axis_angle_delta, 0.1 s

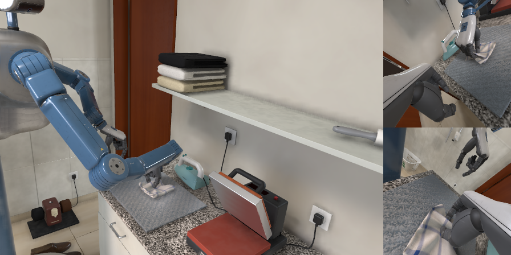R 597 -272 33, 0 -1 -100, -16 99 -1, 3, tips 22 49 174, 23 83 174, 9 62 95, -14 58 85, -30 58 77. L 503 -12 125, -1 1 -100, -94 33 1, 24, tips 21 -35 177, 21 -98 178, 9 -62 105, -14 -57 93, -30 -56 84. Camera -137 -1450 862, 61 72 -33, 78 -62 7

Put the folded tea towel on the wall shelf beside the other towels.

right position: 0.0 -0.1 -0.3; rotation: -1.00 0.06 0.06 0.3; gripper: 0.5; thumb: -0.1 -0.1 0.1; index: -0.1 0.2 0.2; middle: 0.0 0.0 -0.4; ring: 0.0 0.1 -0.4; little: 0.0 0.1 -0.3
left position: 0.0 0.0 0.0; gripper: 2.3; thumb: 0.0 0.1 0.0; index: 0.0 0.0 0.0; middle: 0.0 0.0 -0.1; ring: 0.0 0.0 0.0; little: 0.0 0.0 0.0
